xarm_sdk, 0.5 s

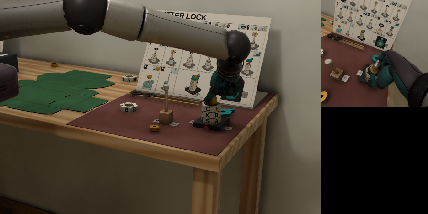R 418 -522 77, 8 40 -91, 100 -7 5, 20, tips 17 23 107, 17 71 107, 6 44 74, -10 41 64, -22 40 57. Base. Camera -751 -866 465, 87 37 -32, 39 -92 1
arm.set_servo_cartesian([418.0, -521.6, 77.5, 176.9, -23.7, 87.0])
arm.set_gripper_position(174)
arm.move_thumb(16.8, 22.6, 106.7)
arm.move_index(16.8, 70.7, 107.4)
arm.move_middle(6.4, 43.8, 73.9)
arm.move_ring(-9.8, 40.9, 64.4)
arm.move_little(-21.8, 39.5, 57.4)
base.move(0.0, 0.0, 0.0)

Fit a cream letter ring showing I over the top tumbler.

arm.set_servo_cartesian([418.0, -521.3, 103.9, 176.9, -23.8, 86.9])
arm.set_gripper_position(170)
arm.move_thumb(16.7, 22.7, 106.7)
arm.move_index(16.4, 70.1, 108.1)
arm.move_middle(6.4, 43.9, 74.2)
arm.move_ring(-9.8, 40.4, 66.0)
arm.move_little(-20.8, 39.5, 59.2)
base.move(0.1, 0.2, 0.0)
